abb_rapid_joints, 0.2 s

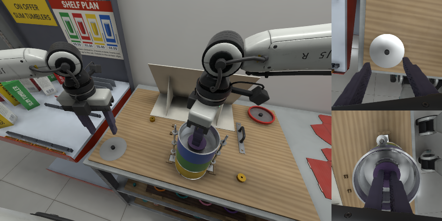R joints 113 17 -106 103 -70 77 8, 395 -27 178, 0 0 -100, -95 30 0, 12. L joints 107 67 -107 119 -85 86 64, 387 299 140, 0 0 -100, 21 -98 0, 66. Torso joints 360. Base. Head 13 45. Camera 149 18 531, 69 15 -71, 22 -98 0
T_ROB_R: MoveAbsJ [112.9,17.2,-105.8,103.4,-70.3,77.1,8.5], vmax, fine, tool0;
T_ROB_R: g_MoveTo 12.3;
T_ROB_L: MoveAbsJ [106.9,67.1,-106.8,119.5,-84.9,85.9,63.6], vmax, fine, tool0;
T_ROB_L: g_MoveTo 66.5;
Set_torso [359.9];
Set_base [0.0,0.0,0.0];
Set_head [12.6,45.0];

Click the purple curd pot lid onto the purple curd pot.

T_ROB_R: g_MoveTo 28.4;
T_ROB_L: g_MoveTo 61.1;
